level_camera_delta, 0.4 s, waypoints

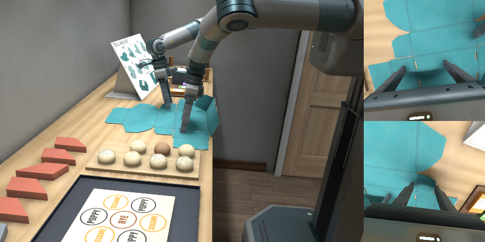R -35 465 1363, 25 97 -4, 5 3 100, 70. L 35 473 1156, -14 99 1, 5 0 100, 128. Base. Camera 489, 2 37 93, 100 -5 0

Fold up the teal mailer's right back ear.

R500475480503498498499 L502514500500501500501 B500500500
